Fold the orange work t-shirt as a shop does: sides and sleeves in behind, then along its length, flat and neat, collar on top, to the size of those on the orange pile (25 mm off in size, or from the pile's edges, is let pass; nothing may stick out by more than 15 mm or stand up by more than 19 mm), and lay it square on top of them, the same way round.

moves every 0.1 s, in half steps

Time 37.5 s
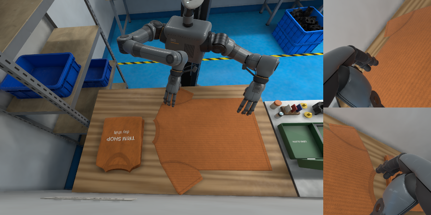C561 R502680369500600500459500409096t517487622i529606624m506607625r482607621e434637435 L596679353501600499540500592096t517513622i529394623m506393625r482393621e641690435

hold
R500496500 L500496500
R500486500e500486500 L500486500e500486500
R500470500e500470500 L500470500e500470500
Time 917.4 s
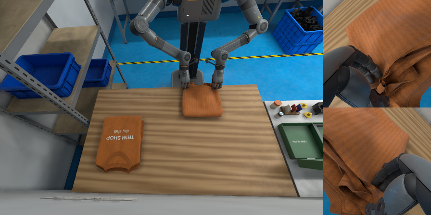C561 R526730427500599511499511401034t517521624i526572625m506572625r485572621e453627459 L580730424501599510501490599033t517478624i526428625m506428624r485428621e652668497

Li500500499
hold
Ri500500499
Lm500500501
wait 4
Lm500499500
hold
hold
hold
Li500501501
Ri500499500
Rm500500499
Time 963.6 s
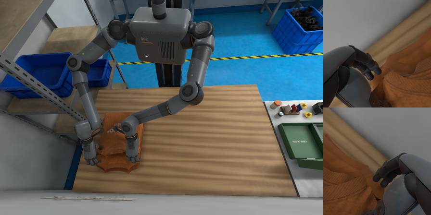C561 R383720293500600500503500400058t517508623i527582625m506582624r484583621e371638400 L440719294500600500497500600053t517488624i527418625m506418625r484418621e520639345

Rr500501500 L500500500t500501500
Rt500501500
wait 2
Rt500501500
Ri500501500
R500494500499502501500 L500494500
R501486499i500501500 L500486500
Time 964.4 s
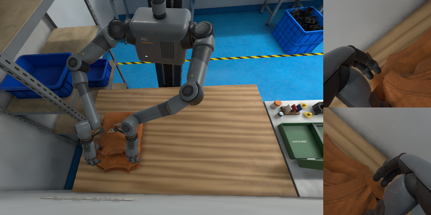C561 R383720293500600500502500400059t517509624i527584625m506584624r484584621e371638400 L440719294500600501497500600058t517490624i527416625m506416625r484416621e520639344

R501480499t500501500i500499500 L500480500499502501500
R500476497i500499500r500499500 L501478499t500499500i500501500m500501500r500501500
R504476496500498500500t500503500m500499500r500496500 L499478496500502500500
R512478495500496500500t500508500i500496500m500497500r501494500 L493480495500504500500
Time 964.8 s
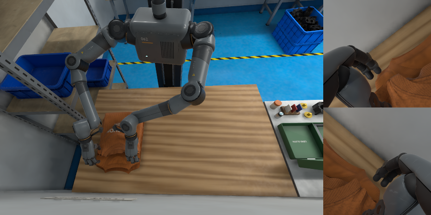C561 R384715292500600499503499400058t517510624i527583625m506584624r484583621e370636401 L439714294500600500498500600057t517490624i527417625m506417625r484416621e522637343

R517482495500494500500t500502500i500499500m500499500r500497500 L487482495500506500500t500497500i500502500r500505500
R520482495500492500500t500509500i500494500m500497500r500501500 L485482495500508500500t500491500i500505500m500502500r500503500
R520480495500492500500t500499500i500499500m500499500r500502500 L485482495500508500500t500498500i500501500m500501500e493486498
R517480498500494500500t500499500r500501500 L489482497500506500500t500491499i500505499m500504499e492484497
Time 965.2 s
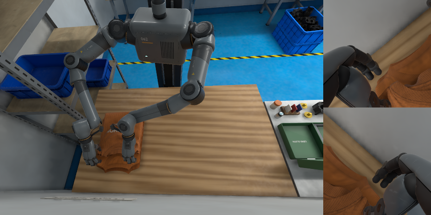C561 R388711291500600499508499400047t517517624i526579625m506581624r484581621e370634400 L436710292500600500504500600049t517485624i527420625m506418625r484419621e521635343

R513482499500496500500i500501500m500499500 L490484498500504500500t500502500i500501500m500502500
R510484499 L493486498500504500500i500500501
R507488499500498500500 L496488498i500498500
Li500499500
